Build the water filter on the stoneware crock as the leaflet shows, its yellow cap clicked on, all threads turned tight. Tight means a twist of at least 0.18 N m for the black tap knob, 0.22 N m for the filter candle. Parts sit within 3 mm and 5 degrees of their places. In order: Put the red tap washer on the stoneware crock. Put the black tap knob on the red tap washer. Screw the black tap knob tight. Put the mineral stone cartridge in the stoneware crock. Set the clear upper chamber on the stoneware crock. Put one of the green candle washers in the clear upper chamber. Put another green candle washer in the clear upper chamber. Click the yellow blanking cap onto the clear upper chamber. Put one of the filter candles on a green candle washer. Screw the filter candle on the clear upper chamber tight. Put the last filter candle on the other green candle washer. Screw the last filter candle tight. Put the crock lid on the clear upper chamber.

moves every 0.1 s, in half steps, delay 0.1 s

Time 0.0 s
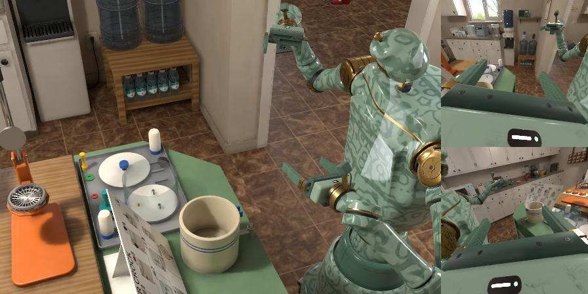C540 R556716626485507401401495515110e599776680 L557724504452507588586524545110e639759431

hold
R502494499 L502494499
R503484501e503484503 L503482501e503484501
R503470501e510468503 L503470501e505468502
R504458500e510456505 L504458500e505456502
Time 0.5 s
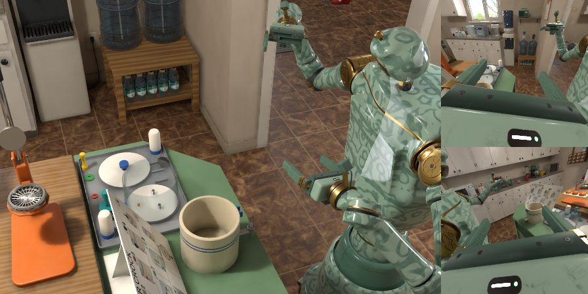C540 R556714626485507401401495515110e599774680 L557721504452507588586524545110e639757431

R504450500e505450507 L504450500e501452502
R500448500e503448507 L500446500e499452503
R498454501e506452504 L497454499e501456504
R500456500e508454504 L500458500e503456503
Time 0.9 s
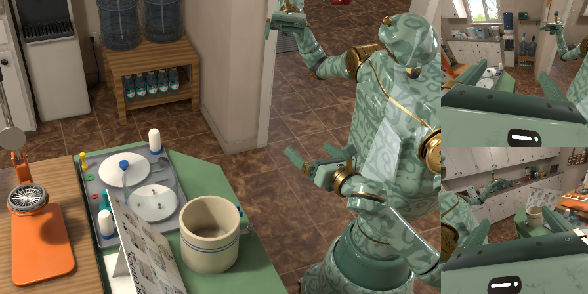C540 R557703626485507401401495514110e600763681 L557710504452507588586524545110e639747431

R502456499e506454504 L502456499e503456503
R500460500e508458504 L500458500e503458503
R500462500e508458504 L500462500e503460503
R500460500e506458504 L499460498e503460503
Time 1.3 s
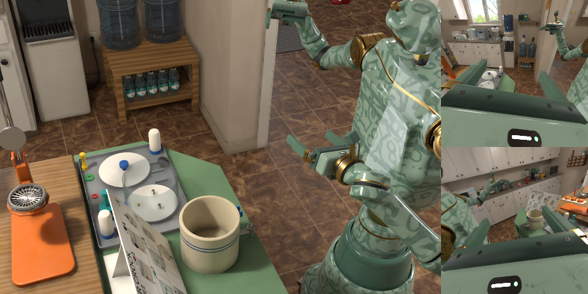C540 R557694626485507401401495514110e602753682 L557701504452507588586524545110e639737432

R500460500e505458502 L499460498e503460503
R498466501e509460501 L500464500e505460502
R498474501e513466500 L500476500e508464504
Re508482499 L498490501e505482502
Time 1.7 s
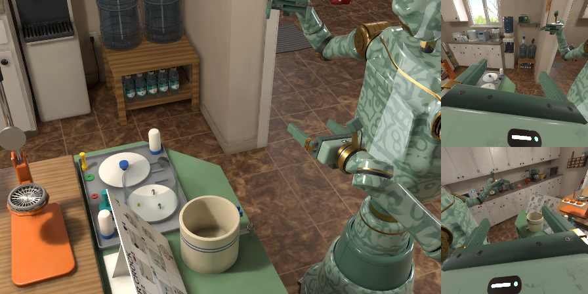C540 R556686626485507401401495514110e603743683 L557693504452507588586524545110e640728433

hold
hold
hold
hold
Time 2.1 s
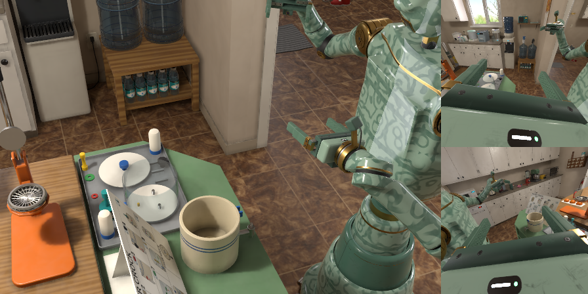C540 R556685626485507401401495514110e604741683 L556692504452507588586524545110e641726433

R502498499
L502498499 B502498504
B506495514
B511492525
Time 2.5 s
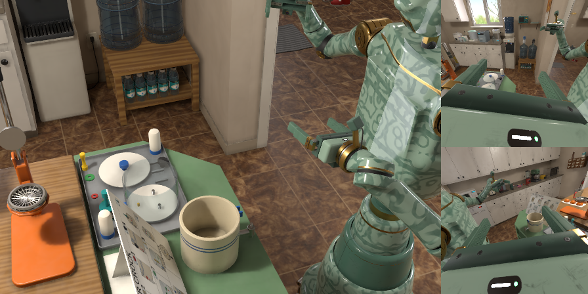C540 R555685625486507401401494513110e603741683 L557692503451507587586524546110e641726433

B517489535
B521486545
B525483553
B528481559
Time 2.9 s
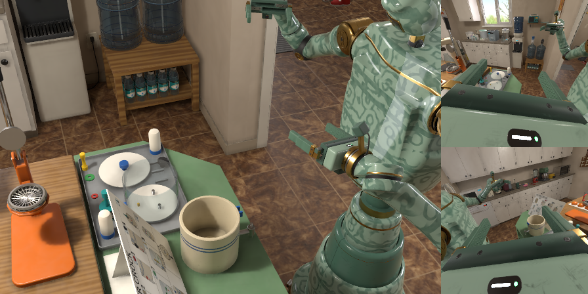C540 R539685616498507400400495501110e583741680 L556692495441507581579524556110e647726436

B530479564
B532479568
B532479568
B531479567
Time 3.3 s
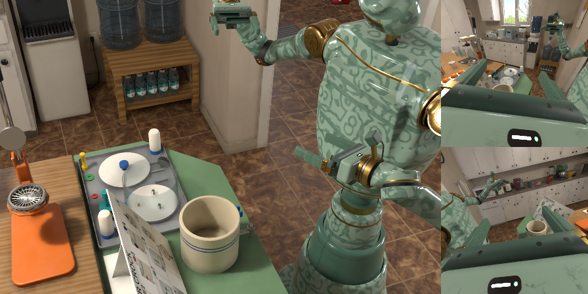C540 R515685599518507402402495481110e546741670 L556692483426507567567524570110e657726442

B530480564
B528481558
B525483552
B520486543
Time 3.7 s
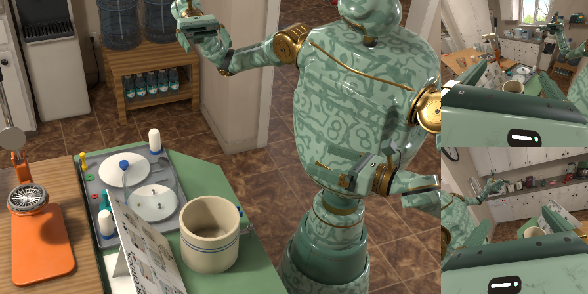C540 R496685577537507407407495463110e513741652 L558692471415507552552524582110e665726451

B515489533
B511492523
B506496512
hold
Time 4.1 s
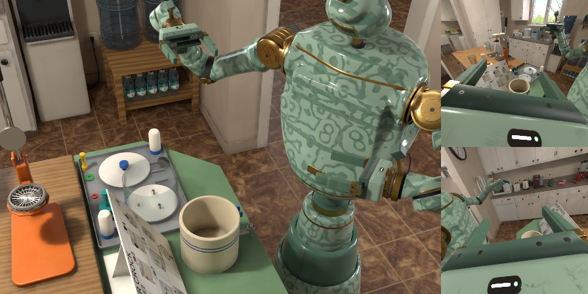C540 R489685565545507411411495455110e496741640 L560692466411507544545524586110e669726456

hold
hold
hold
hold
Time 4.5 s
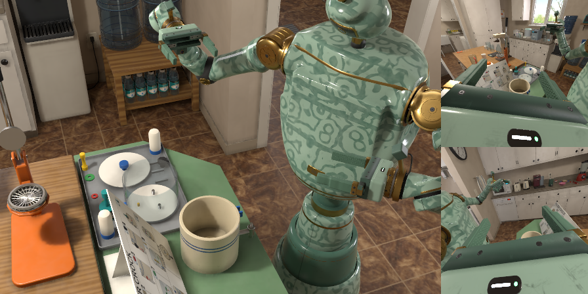C540 R489685565545507411411495455110e495741639 L560692466410507544544524586110e669726457

hold
hold
hold
R499498498
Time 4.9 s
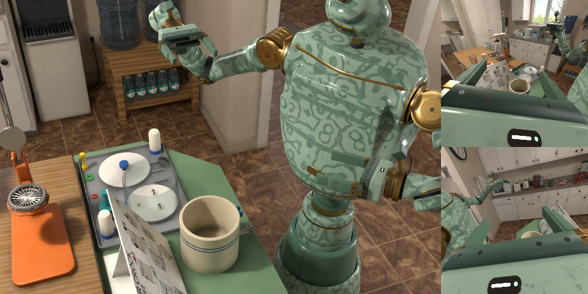C540 R489685565545507411411495455110e495741639 L560692466411507544544524586110e669726457

R499496492497498499500
R498494484495496498500e495496498
R497492475492494496500e493494498
R494490468490494495500e492494495
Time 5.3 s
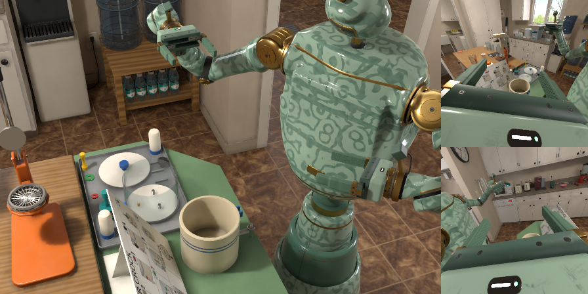C540 R489684563547504412412495453110e494740639 L560692466410507544544524586110e669726457

R492488460486494492500e489492493
R489486453486496490500e486490492
R483490444485498489500e486490490
R479492438484500485500e486488490
